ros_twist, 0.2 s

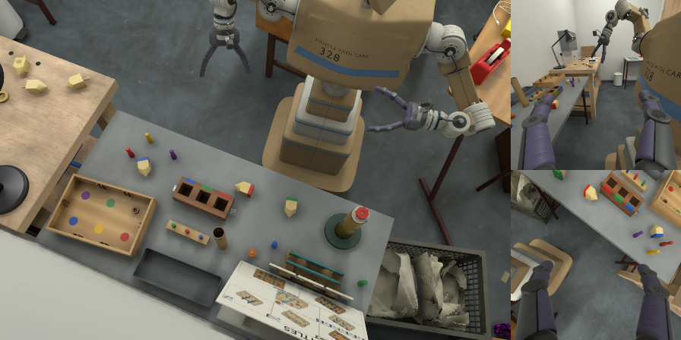R 281 -372 1067, 42 10 -90, 46 -88 12, 126, tips 0 -74 146, 0 74 147. L 283 112 1074, 1 -100 -7, -100 -1 -1, 126, tips 0 75 146, 0 -74 147. Base. Camera 971 -92 2100, -35 -8 -93, -28 96 2

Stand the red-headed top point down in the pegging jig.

right_twist: {linear: {x: 0.002, y: 0.002, z: -0.001}, angular: {x: 0.00, y: 0.00, z: 0.00}}
right_gripper: {position: 0.126}
right_thumb: {thumb_x: 0.000, thumb_y: 0.000, thumb_z: 0.000}
right_index: {index_x: 0.000, index_y: 0.000, index_z: 0.000}
left_twist: {linear: {x: 0.002, y: 0.001, z: -0.001}, angular: {x: 0.00, y: 0.00, z: 0.00}}
left_gripper: {position: 0.126}
left_thumb: {thumb_x: 0.000, thumb_y: 0.000, thumb_z: 0.000}
left_index: {index_x: 0.000, index_y: 0.000, index_z: 0.000}
cmd_vel: {linear: {x: 0.000, y: 0.000}, angular: {z: 0.00}}
